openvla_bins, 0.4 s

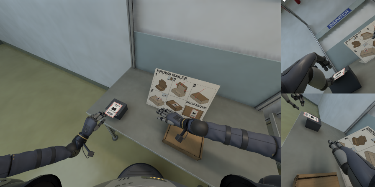R 167 199 654, -13 59 80, -55 -71 43, 30, tips 55 104 74, 27 144 96, 4 154 102, -17 145 98, -39 121 88. L -236 157 667, 42 -26 87, -24 89 38, 26, tips 15 -27 124, 24 -67 125, 6 -67 125, -10 -40 66, -22 -39 60. Base. Head 0 50. Camera 1542, 0 -64 -77

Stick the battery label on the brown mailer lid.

128 128 128 128 128 128 78 128 128 128 128 128 128 128 128 128 128 128 128 128 128 128 128 132 132 128 128 128 69 128 128 128 128 128 128 128 128 128 128 128 128 128 128 128 128 128 128 128 128
